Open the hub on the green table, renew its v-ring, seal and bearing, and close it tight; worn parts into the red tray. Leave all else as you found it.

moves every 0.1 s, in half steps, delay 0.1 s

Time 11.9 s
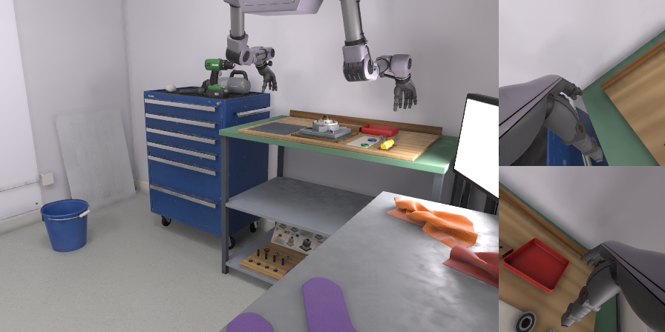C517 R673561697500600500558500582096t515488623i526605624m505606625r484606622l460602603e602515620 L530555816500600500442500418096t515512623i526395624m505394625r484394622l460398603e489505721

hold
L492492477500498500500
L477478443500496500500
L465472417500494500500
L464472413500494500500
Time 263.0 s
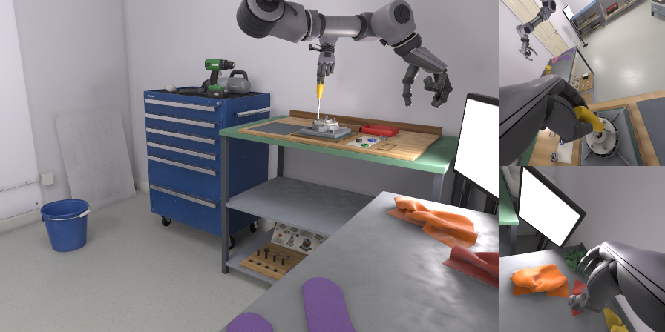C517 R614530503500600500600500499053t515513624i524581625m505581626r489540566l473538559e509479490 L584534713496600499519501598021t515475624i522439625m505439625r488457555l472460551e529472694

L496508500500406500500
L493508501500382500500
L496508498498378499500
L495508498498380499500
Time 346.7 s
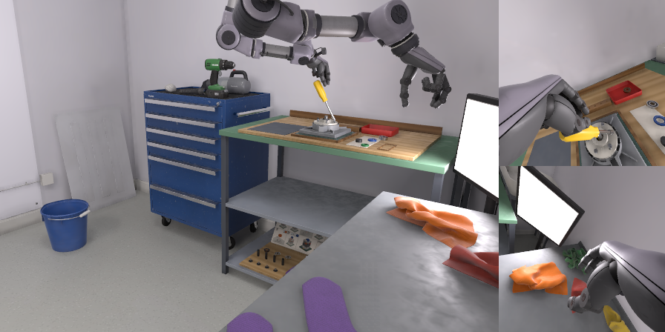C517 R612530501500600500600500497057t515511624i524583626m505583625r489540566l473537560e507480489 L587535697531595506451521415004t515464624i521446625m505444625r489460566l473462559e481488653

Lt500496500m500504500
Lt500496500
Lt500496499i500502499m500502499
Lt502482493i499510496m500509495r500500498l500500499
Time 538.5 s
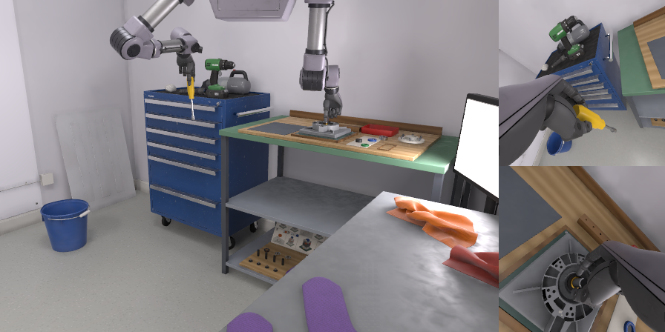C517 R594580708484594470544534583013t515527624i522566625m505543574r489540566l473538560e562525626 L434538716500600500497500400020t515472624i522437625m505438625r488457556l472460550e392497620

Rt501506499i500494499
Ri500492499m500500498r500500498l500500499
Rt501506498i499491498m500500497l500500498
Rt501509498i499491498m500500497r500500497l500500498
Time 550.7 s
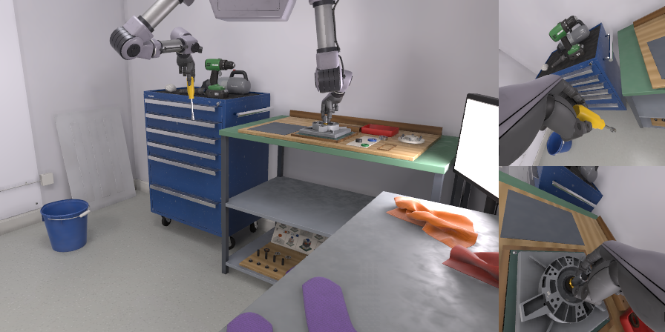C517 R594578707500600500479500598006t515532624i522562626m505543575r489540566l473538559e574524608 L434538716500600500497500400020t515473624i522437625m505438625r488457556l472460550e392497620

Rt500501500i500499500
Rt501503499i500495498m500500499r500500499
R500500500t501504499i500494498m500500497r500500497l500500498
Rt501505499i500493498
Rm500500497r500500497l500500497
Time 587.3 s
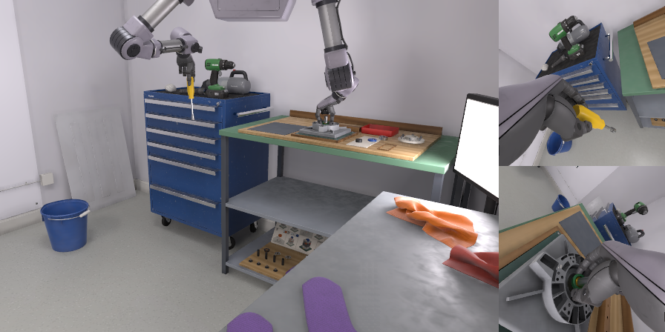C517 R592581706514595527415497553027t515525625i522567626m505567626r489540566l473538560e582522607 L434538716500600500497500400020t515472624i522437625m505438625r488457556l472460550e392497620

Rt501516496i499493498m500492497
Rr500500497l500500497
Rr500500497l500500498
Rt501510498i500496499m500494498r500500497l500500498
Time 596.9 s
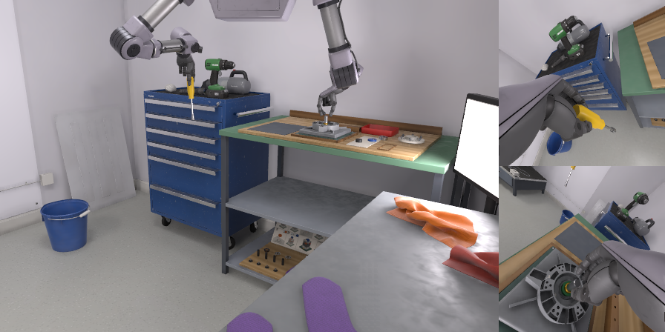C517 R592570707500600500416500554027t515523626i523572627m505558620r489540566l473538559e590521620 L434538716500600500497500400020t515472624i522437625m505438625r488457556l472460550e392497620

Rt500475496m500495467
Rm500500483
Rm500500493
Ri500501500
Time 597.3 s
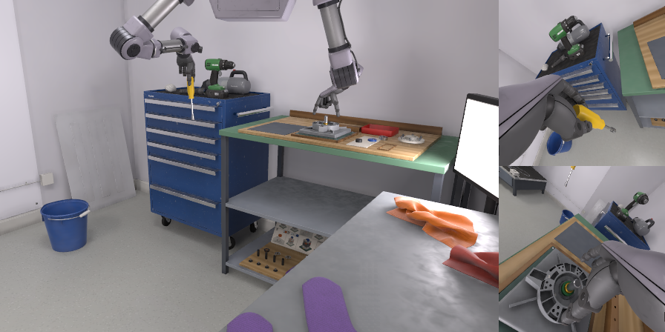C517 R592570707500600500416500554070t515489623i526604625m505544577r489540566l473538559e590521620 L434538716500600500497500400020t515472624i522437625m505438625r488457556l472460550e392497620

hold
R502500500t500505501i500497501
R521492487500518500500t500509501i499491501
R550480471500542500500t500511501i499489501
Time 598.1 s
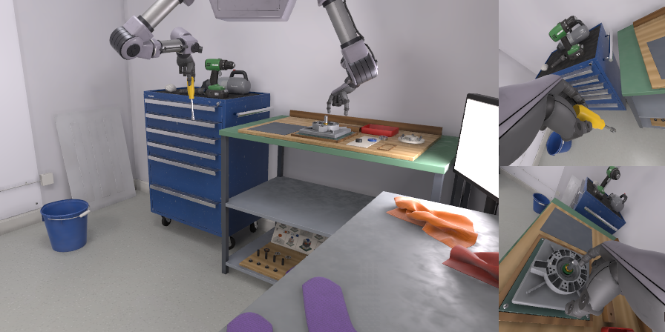C517 R607567698501600499445501583047t515504624i524588625m505544575r489540566l473538559e603514602 L434538716500600500497500400020t515472624i522437625m505438625r488457556l472460550e392497620

R595504443502582500500t500508492i500495494
R596506441502584500500t500509499i499491498m500500498r500500499l500500499
R594510441502584498500t500501498i500499498m500500499r500501500l500500501
R589518445500584498500t500502499i500498499l500500501
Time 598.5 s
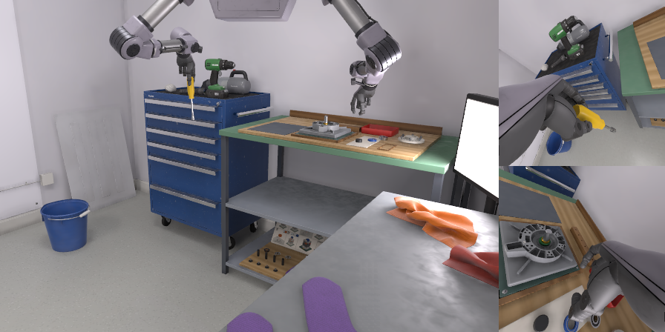C517 R626568686499600499502501600030t515516612i524578615m505544574r489540566l473538559e613501584 L434538716500600500497500400020t515472624i522437625m505438625r488457556l472460550e392496620

R566548460500562498500t501511497i499490497m500500498r500500498l500500498
R533580480t500498498i500501498m500500501r500499500l500499500
R508580492500506498500t500501499i500500499m500499500l500500499
R502552498t500495498i501504498m500500502l500500501
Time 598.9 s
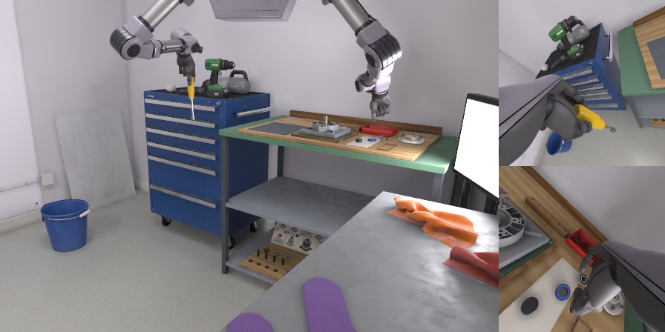C517 R640577677499600500543500590020t516522610i523571612m505544573r489540565l473538558e608503581 L434538716500600500497500400020t515472624i522437625m505438625r488457556l472460550e392497620

R502522498t500496499i500503498
hold
R500502500
hold
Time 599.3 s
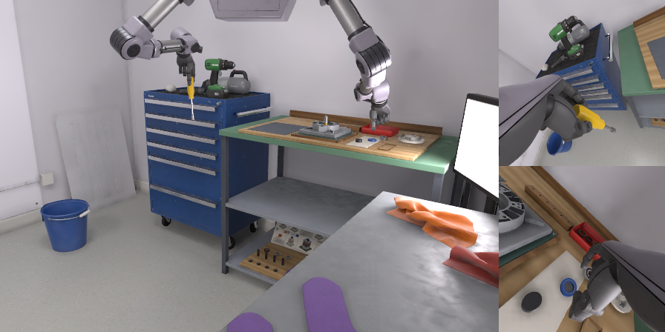C517 R640584677500600500543500590029t516516609i524577610m505544575r489539566l473538559e604507584 L434538716500600500497500400020t515472624i522437625m505438625r488457556l472460550e392497620

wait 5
R502500500
hold
hold
hold
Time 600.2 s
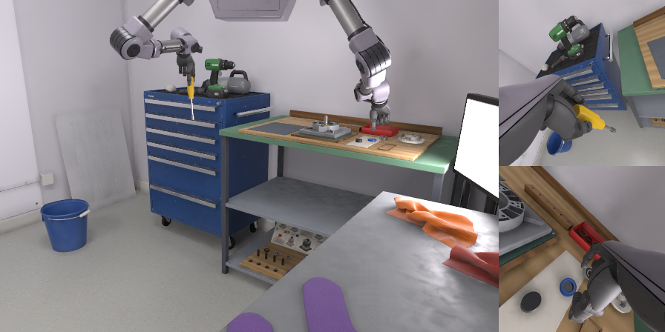C517 R641584677500600500543500590030t516515609i524577609m505544575r489539566l473538559e604507584 L434538716500600500497500400020t515472624i522437625m505438625r488457556l472460550e392497620

R500516500
R500532498
R500540500
R500538500
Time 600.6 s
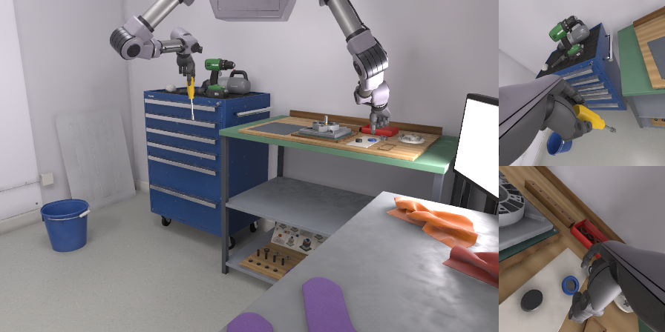C517 R641589677500600500543500590030t516515609i524577609m505544575r489539566l473538559e602509585 L434538716500600500497500400020t515472624i522437625m505438625r488457556l472460550e392497620

R502532500
R500528498
R500520500
R500516500
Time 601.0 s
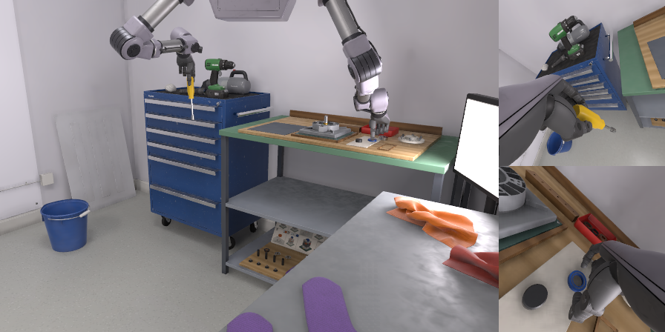C517 R641595677500600500543500590030t516515609i524577609m505544575r489539566l473538559e599512589 L434538716500600500497500400020t515472624i522437625m505438625r488457556l472460550e392497620

hold
R500502500
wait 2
Rt500504500i500497500
Rt500505500i500496500
Ri500495500
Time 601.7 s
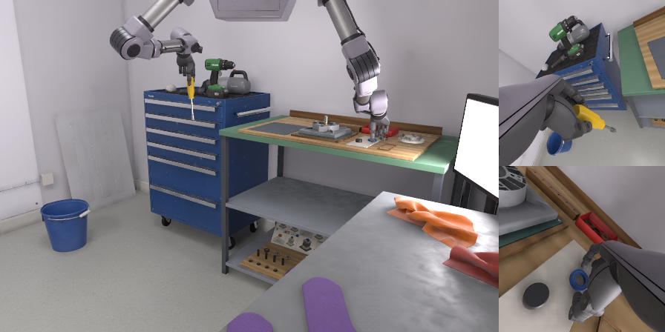C517 R641596677500600500543500590029t516516608i524576609m505544575r489539566l473538559e598513590 L434538716500600500497500400020t515472624i522437625m505438625r488457556l472460550e392497620

Rt500505500i500496500
Rt500501500i500499500
Rt500503500i500498500m500500498r500501499l500500499
Rt500505499i499495499m500500497r500500497l500500497
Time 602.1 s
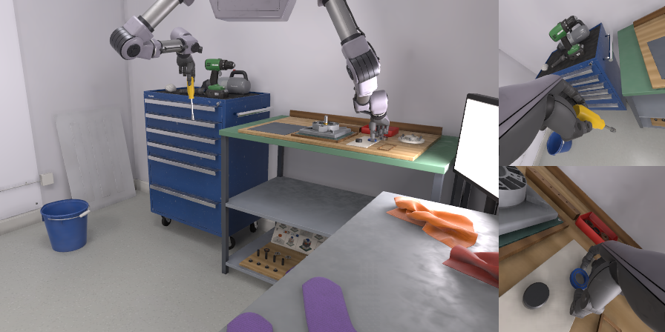C517 R641597677500600500543500590022t516521608i523572609m505544575r489539566l473538559e598513590 L434538716500600500497500400020t515472624i522437625m505438625r488457556l472460550e392497620

Rm500500497r500500497
Rt501505499i500495499m500500497r500500497l500500498
Rt501505499m500500497r500500497l500500498
Ri500495499m500500497r500500497l500500498
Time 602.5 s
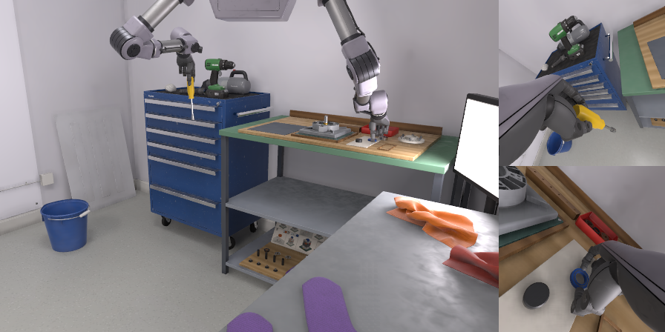C517 R641597677500600500543500590019t515523608i523570609m505544571r489540562l473538556e598513590 L434538716500600500497500400020t515472624i522437625m505438625r488457556l472460550e392497620

Rm500500497r500500497l500500498
Rt501505499i500495499m500500497r500501497l500501498
R500498500m500500497l500501498
R500492500t500503499i500497499m500500497r500501499
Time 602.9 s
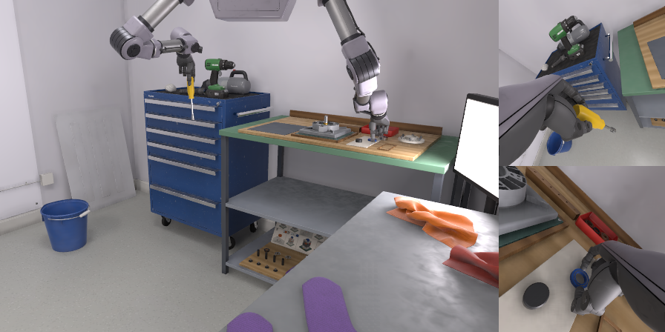C517 R641597677500600500543500590017t516524608i523569609m505544567r489540558l473538554e598513590 L434538716500600500497500400020t515472624i522437625m505438625r488457556l472460550e392497620

R500486500t500502500r500502500l500501499
R500482500t500501500i500499500m500500501r500501501l500501500
R500476500m500500503r500500502l500500502
R500462500t501501500m500500504r500499503l500499503
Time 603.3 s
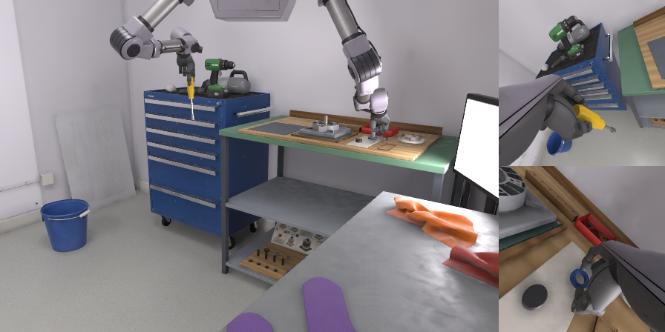C517 R641594677500600500543500590017t515524608i523569609m505544565r488542558l472539552e599512588 L434538716500600500497500400020t515472624i522437625m505438625r488457556l472460550e392497620

R500464500t501500500i500499500m500500504r500499503l500499503
R500480500r500499503
Rm500500502r500499503l500500502
Rm500500502
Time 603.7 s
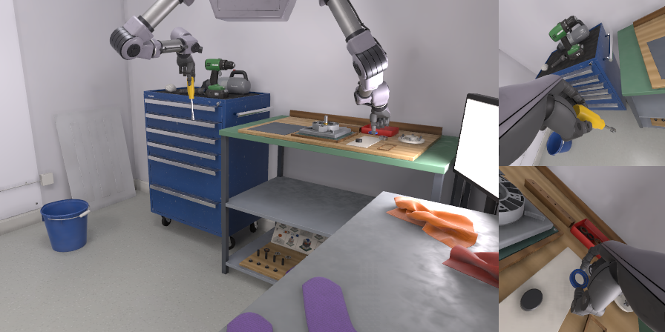C517 R641588677500600500543500590019t516523609i523569610m505544570r489541561l473538556e602509585 L434538716500600500497500400020t515472624i522437625m505438625r488457556l472460550e392497620

Rl500500502
R500478500t500501500i500500499m500500502r500500501 Lt504462484
R500438500
R498410502r500500501
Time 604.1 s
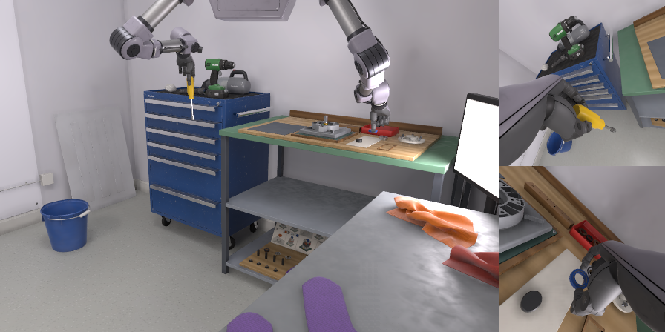C517 R641584677500600500543500590020t516522609i523570609m505544572r489540564l473538558e603508585 L434538716500600500497500400020t514472624i522437625m505438625r488457556l472460550e392497620

R492402506t500503499i500497500
R469422518t500506498i499495499m500500497r500501498l500500498
R442460537500502500500t500507498i499494498r500500497
R419492549t501505498i500495498m500500497r500500497l500500498 Lt507462483
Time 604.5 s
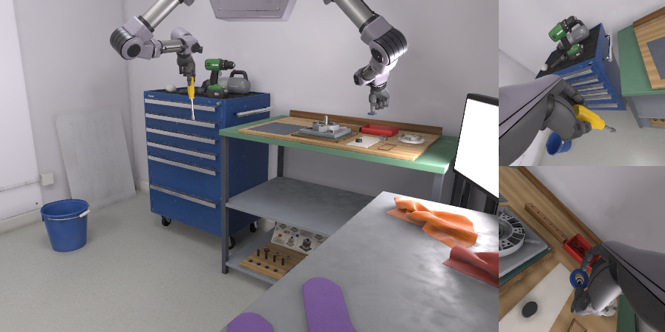C517 R637566679501600500543500590018t515524608i523569609m505544571r489541563l473538557e614497579 L434539716500600500497500400020t513472624i522437625m505437625r488457556l472460550e392497620

R411502555500502502500t501504499i500496499m500500497r500500497l500500498
R413502555t501503499i500497499m500500497l500500498
R413504555t501502500i500498500m500500497r500501498l500501498
R411504555500502500500t501501500i500499500m500500499r500501500
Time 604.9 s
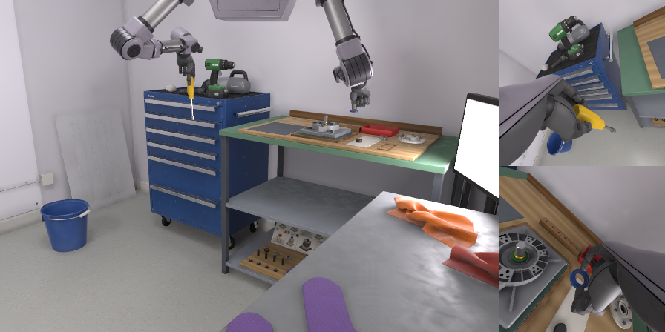C517 R619566691500600500545500589017t515524608i523569609m505544567r489541560l473538554e592515588 L434538716500600500497500400020t514472624i522437625m505437625r488457556l472460550e392497620

R413504555m500500502r500500501l500500501
R415504553t500501500m500500503r500500502
R417506553500502500500t500501500i500499500m500500503r500499502l500499502
R433510542m500500503r500499502l500499502
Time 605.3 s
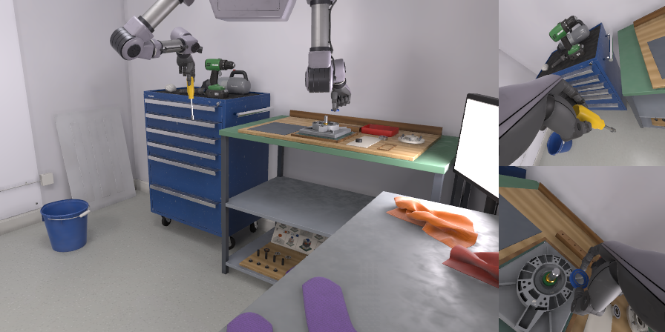C517 R600567702500600500546500589018t515523609i523569610m505544569r488541561l473539555e564524603 L434538716500600500497500400020t514472624i522437625m505437625r488457556l472460550e392497620

R467516520t500501500r500499502
R494514504i500499499m500500502r500500502l500500502
hold
R500502500r500500501
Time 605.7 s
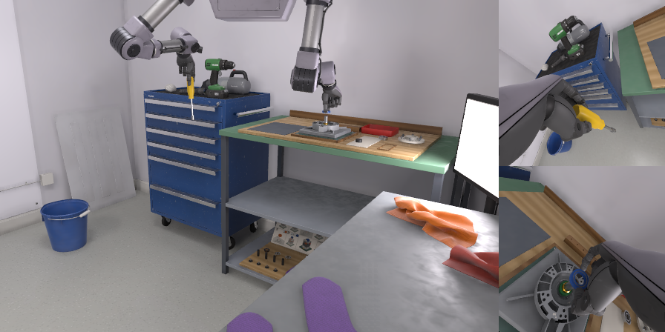C517 R594570706500600500546500589019t515523609i523569610m505544571r489540563l473538557e553525610 L434538716500600500497500400020t514472624i522437625m505437625r488457556l472460550e392497620

Rm500500501r500500501
Rt501502499
Rt501503499i500498500m500500499r500500499l500500499
Rm500500498
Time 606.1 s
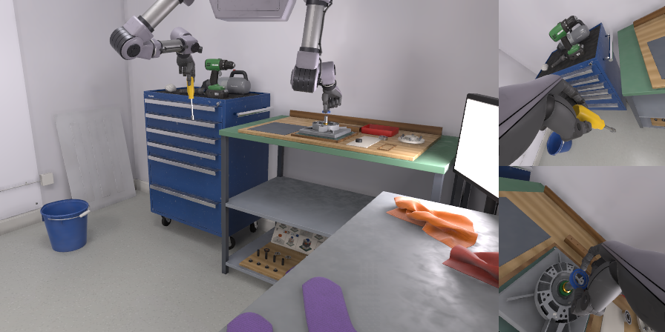C517 R594570706500600500546500589019t515523609i523570609m505544572r489540564l473538558e553525610 L434538716500600500497500400020t514472624i522437625m505437625r488457556l472460550e392497620

Ri500497499m500500497r500501498l500500498
Rm500500497r500501498 Lt508462483
R500506500i500498499
R502514498t500502499
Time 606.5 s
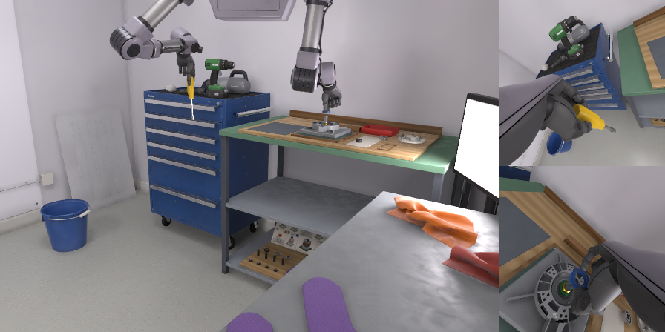C517 R594570706500600500546500589019t516523609i523569609m505544569r489541562l473538556e553525610 L434538716500600500497500400020t515472624i522437625m505438625r488457556l472460550e392497620

R502516498m500500501
R502512498
R500510500
R500510500i500499500r500499501
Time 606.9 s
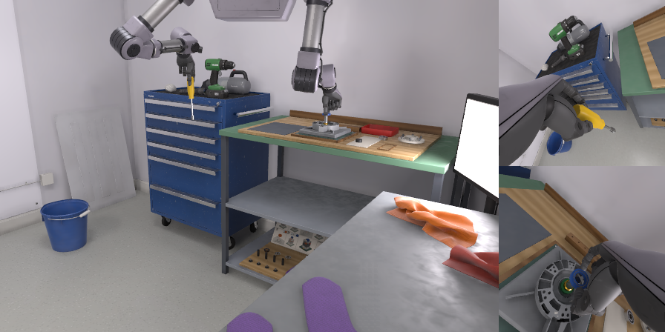C517 R594573706500600500546500589019t515523608i523569609m505544569r488541561l473538556e553525609 L434538716500600500497500400020t516472624i522437625m505438625r488457556l472460550e392497620

R500510502m500500501l500500501 Lt504462483
R500508500
R500512500t501501500r500500501
R500520500m500500501
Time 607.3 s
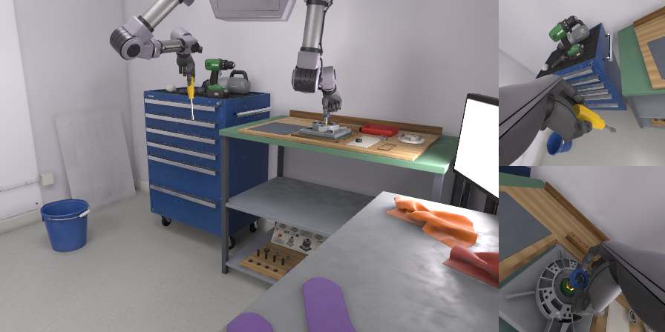C517 R594575706500600500546500589019t515523608i523570610m505544570r489540562l473538556e554525609 L434538716500600500497500400020t515472624i522437625m505438625r488457556l472460550e392497620

R500522500
R500524500t500502499i500498499
R500520500t500503499m500500499r500500499
R500514500i500497499l500500499
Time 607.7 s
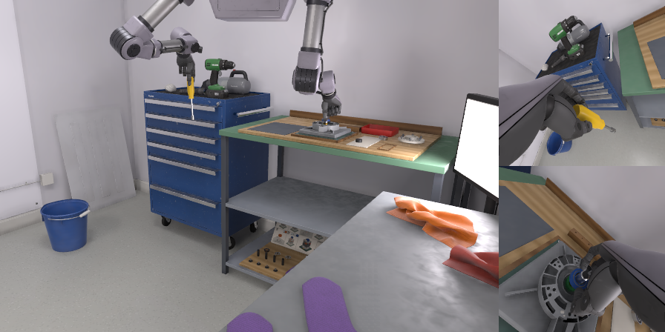C517 R594580706500600500546500589019t516522608i523570610m505544571r489540563l473538557e554525609 L434538716500600500497500400020t515472624i522437625m505438625r488457556l472460550e392497620

R500508500t501504499i500496499m500500498r500501498
R500506500t501505499m500500497r500501498l500501498
R500506500m500500497r500501497l500501498
R500506500m500500497l500501498
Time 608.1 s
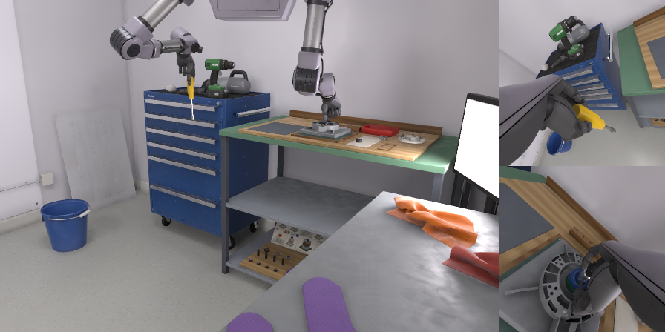C517 R594582706500600500546500589019t515523608i523570609m505544568r488541561l473539555e554525609 L434538716500600500497500400020t515472624i522437625m505438625r488457556l472460550e392497620

R500506500
Rt501504499r500500499
hold
hold
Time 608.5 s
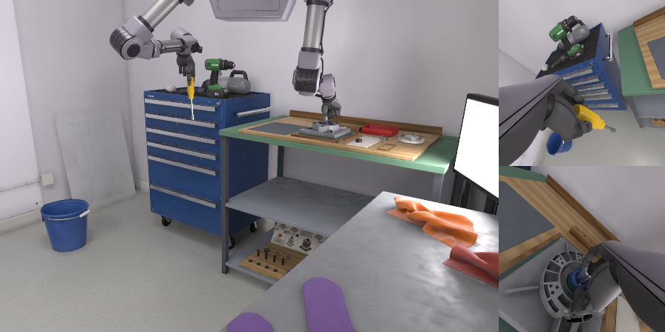C517 R594583706500600500546500589019t516523608i523570610m505544566r488542558l473539553e554525609 L434538716500600500497500400020t515472624i522437625m505438625r488457556l472460550e392497620

Rt500502500i500498500
Rt499500500i500499500
Rt500499500i500501500
hold
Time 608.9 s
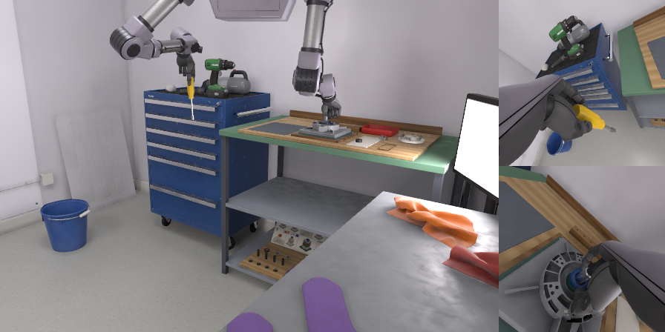C517 R594583706500600500546500589020t515522609i523570610m505544566r488542558l473539553e554525609 L434538716500600500497500400020t515472624i522437625m505438625r488457556l472460550e392497620

Rt500499500i500501500
Rt500498500i500501500
Rt500495500i500505499r500500501
Rt500495500i500506500m500500504r500499504l500499503
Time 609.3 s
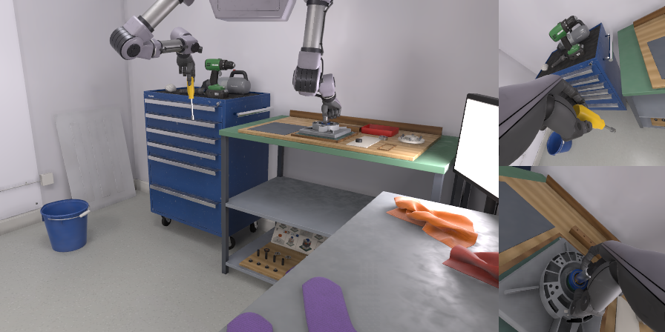C517 R594583706500600500546500589023t515520609i523572610m505544566r488542558l473539553e554525609 L434538716500600500497500400020t515472624i522437625m505438625r488457556l472460550e392497620

Rm500500506r500499505l500499504
Ri500502500m500500506r500499505l500499504
Rm500500504r500499504l500499503
hold
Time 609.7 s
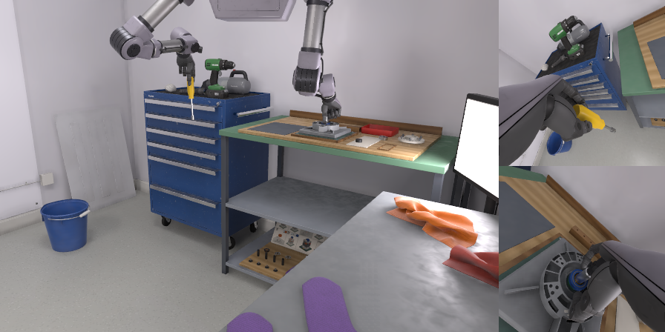C517 R594583706500600500546500589030t515516609i524577610m505544572r489540564l473538558e554525609 L434538716500600500497500400020t515472624i522437625m505438625r488457556l472460550e392497620

Rm500500502
Rm500500501l500500501
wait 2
R500478500
R500456500
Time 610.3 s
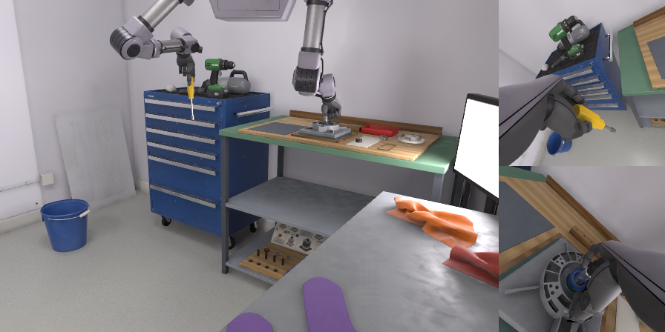C517 R594583706500600500546500589030t515516609i524577610m505544574r489540566l473537560e554525609 L434538716500600500497500400020t515472624i522437625m505438625r488457556l472460550e392497620

R500446500
R500452500
R500468500
hold
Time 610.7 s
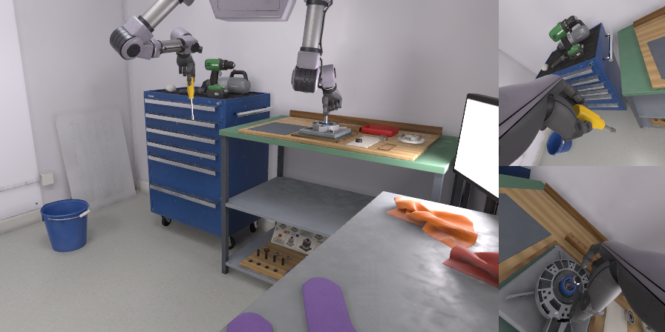C517 R594572706500600500546500589030t515516609i524577610m505544574r489540566l473537560e553525609 L434538716500600500497500400020t515472624i522437625m505438625r488457556l472460550e392497620

hold
hold
Rt500499501i500501502m500500501
Rt500496507i500507510m500501512
Rt500487514i501517515m500514535
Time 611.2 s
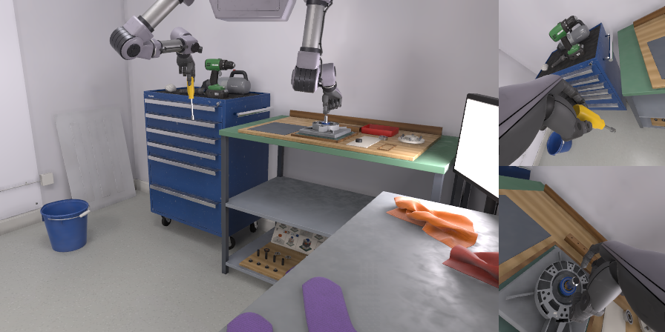C517 R594572706500600500546500589031t515515610i524579611m505544575r489540566l473537560e553525609 L434538716500600500497500400020t515472624i522437625m505438625r488457556l472460550e392497620

Rt500477513i502521512m500537546
Rt500478506i501516504m500557535
Rm500545515
Ri500503499m500527502
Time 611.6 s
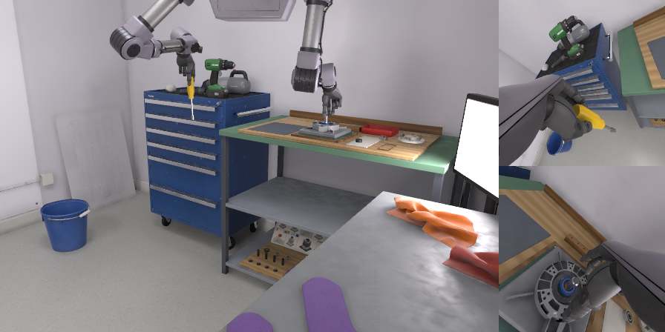C517 R594572706500600500546500589090t515491624i526602625m505590626r489540566l473537560e553525609 L434538716500600500497500400020t515472624i522437625m505438625r488457556l472460550e392497620

Rm500510499
hold
hold
R494500502
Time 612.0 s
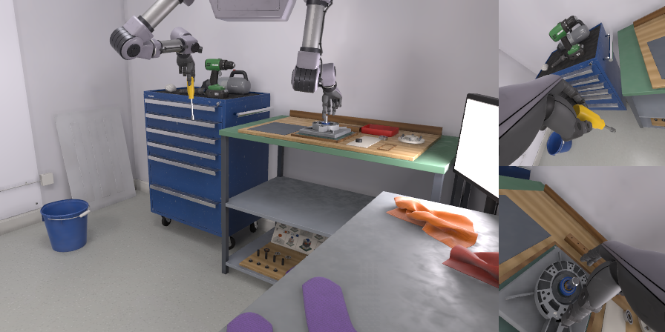C517 R594572706500600500546500589096t515488623i526604625m505606626r489540566l473537560e553525609 L434538716500600500497500400020t515472624i522437625m505438625r488457556l472460550e392497620

R490500503
R492500504
hold
hold
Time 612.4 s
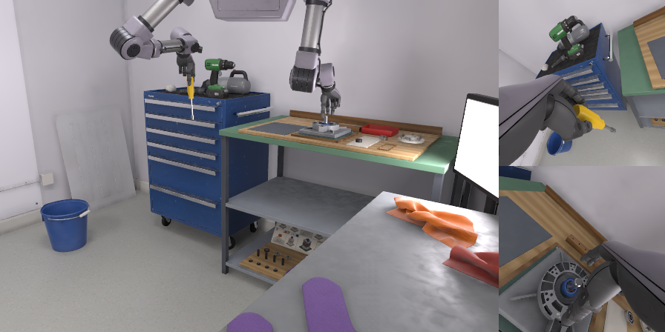C517 R593572707500600500546500589096t515488623i526605625m505607626r489540566l473537560e552524610 L434538716500600500497500400020t515472624i522437625m505438625r488457556l472460550e392497620

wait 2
R500502500t500505501i500499500m500499500
R500504500t500508502i500496501m500496500
R500506500t500510501i499493500m500492500 Lt504462484
R500506500t500511500i499493499m500490500
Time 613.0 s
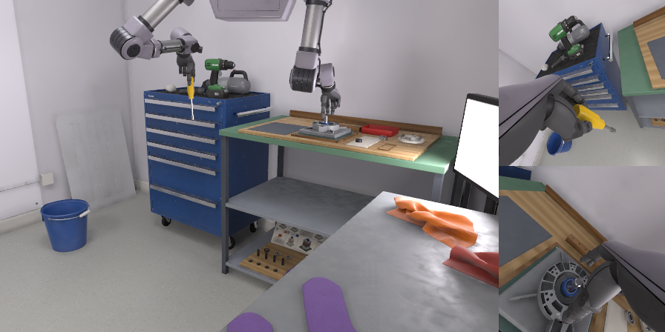C517 R593572707500600500546500589095t515493624i525600626m505605625r489540566l473537560e552524610 L434538716500600500497500400020t515472624i522437625m505438625r488457556l472460550e392497620

R500504502t500510500i499494499m500490500
R500504502t500509500i499493500m500490500
R500504500t500510500i499492500m500489500
R500504500t500511500i499490500m500489500
